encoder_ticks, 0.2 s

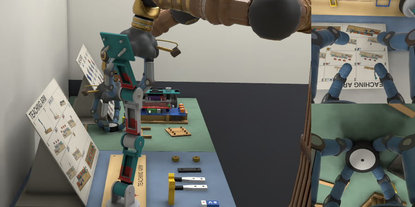R joints -42 90 119 90 -90 -60 57, 717 -202 21, 0 0 -100, -26 -97 0, 58, tips 0 -40 179, 38 -1 179, 0 38 179, -39 0 179. L joints 69 93 -85 124 82 -87 15, 620 347 298, 24 5 -97, -74 65 -15, 75, tips 0 47 179, 47 0 178, 0 -47 179, -47 0 179. Torso joints 398. Base. Camera 506 1751 652, 2 -96 -27, -100 -2 2
1571,3078,3407,3067,1020,1360,2700,58,0,-40,179,38,-1,179,0,38,179,-39,0,179,2838,3106,1083,3462,2981,1058,2214,75,0,47,179,47,0,178,0,-47,179,-47,0,179,398,0,0,2048

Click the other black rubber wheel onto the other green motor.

1571,3078,3407,3068,1020,1360,2699,43,0,-25,172,16,0,169,0,15,169,-18,0,169,2838,3106,1083,3462,2981,1058,2214,75,0,47,179,47,0,178,0,-47,179,-47,0,179,398,0,0,2048
